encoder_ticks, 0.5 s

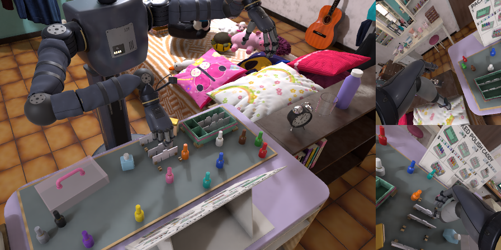R joints 80 37 -85 118 46 -92 88, 522 -112 114, 0 0 -100, 98 -17 0, 11, tips 15 34 125, 24 60 125, 6 60 126, -10 40 66, -22 39 59. L joints 90 57 -55 102 72 -97 38, 552 301 339, 0 0 -100, -100 0 0, 96, tips 15 12 123, 21 -106 124, 4 -106 125, -13 -107 122, -28 -104 102. Torso joints 682. Base. Camera 1075 -532 831, -53 51 -68, 67 74 3
2961,2475,1078,3386,2566,1005,3051,11,15,34,125,24,60,125,6,60,126,-10,40,66,-22,39,59,3076,2694,1426,3211,2866,943,2482,96,15,12,123,21,-106,124,4,-106,125,-13,-107,122,-28,-104,102,682,0,0,2048

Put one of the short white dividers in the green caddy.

2909,2475,1050,3369,2502,1047,3059,11,15,34,125,23,60,125,6,60,126,-10,40,65,-22,40,59,3075,2695,1426,3211,2867,943,2482,96,15,12,123,21,-106,124,4,-106,125,-13,-107,122,-28,-104,102,682,0,0,2048
